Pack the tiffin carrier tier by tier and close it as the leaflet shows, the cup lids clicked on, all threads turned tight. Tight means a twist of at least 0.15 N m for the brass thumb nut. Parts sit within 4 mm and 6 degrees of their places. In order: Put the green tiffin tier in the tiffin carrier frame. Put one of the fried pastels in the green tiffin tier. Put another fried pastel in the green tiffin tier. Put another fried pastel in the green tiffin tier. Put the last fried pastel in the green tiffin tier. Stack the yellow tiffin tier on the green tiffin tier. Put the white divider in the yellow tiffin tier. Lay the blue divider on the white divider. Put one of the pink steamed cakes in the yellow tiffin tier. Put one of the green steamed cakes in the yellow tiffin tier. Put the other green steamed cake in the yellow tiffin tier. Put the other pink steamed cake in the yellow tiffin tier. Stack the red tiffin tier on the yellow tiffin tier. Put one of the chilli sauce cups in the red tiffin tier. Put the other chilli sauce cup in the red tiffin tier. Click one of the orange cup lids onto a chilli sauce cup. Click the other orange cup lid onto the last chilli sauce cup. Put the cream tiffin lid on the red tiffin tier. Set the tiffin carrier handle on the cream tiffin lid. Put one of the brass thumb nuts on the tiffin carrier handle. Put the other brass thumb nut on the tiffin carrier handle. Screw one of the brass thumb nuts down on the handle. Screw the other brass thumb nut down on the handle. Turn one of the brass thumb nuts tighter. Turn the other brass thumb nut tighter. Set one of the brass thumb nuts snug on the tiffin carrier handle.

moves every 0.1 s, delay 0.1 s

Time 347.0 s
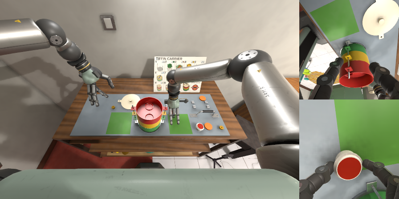C552 R540663346511598481499481402045t500468645i523599633m500530647r477601631e577548319 L439604343536593490542493591045t500544645i523408637m500482657r477408637e376521284 E500552

hold
Ri500498501m500494499r500501499
Ri500495504
R500498499
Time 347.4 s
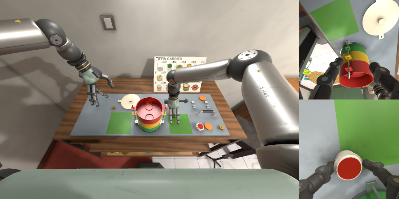C552 R540663346511598481499481402045t500468645i523596634m500530647r477593637e577548319 L439604343536593490542493591045t500544645i523408637m500482657r477408637e376521284 E500552

R500493499
R501486499
R501474499i500501499
R501462499
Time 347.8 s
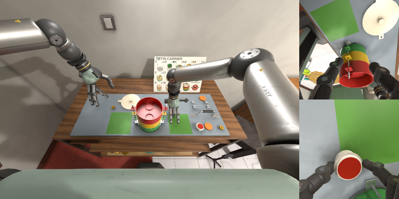C552 R540660346511598481499481402044t500468645i523592638m500529647r477593637e578546319 L439604343536593490542493591045t500544645i523408637m500482657r477408637e376521284 E500552

R501451499t500504500i500501499m500497499
R501444499t500500501i500511492m500500501r500510492
R501463499t500503501m500497501
R501487499t500504501m500497501
